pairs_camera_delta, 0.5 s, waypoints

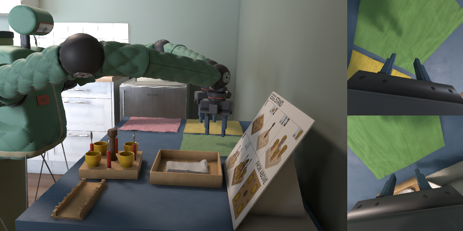R 154 63 1230, -2 98 21, 93 10 -36, 50. L 145 18 1412, -2 98 22, -97 3 -23, 49. Base. Camera 419, 2 -98 -22

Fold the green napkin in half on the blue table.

R: position x=+4 y=+23 z=+36 rotation rx=+0.2 ry=-14.3 rz=-3.1 | L: position x=+32 y=+24 z=+44 rotation rx=-0.6 ry=+17.2 rz=+3.7
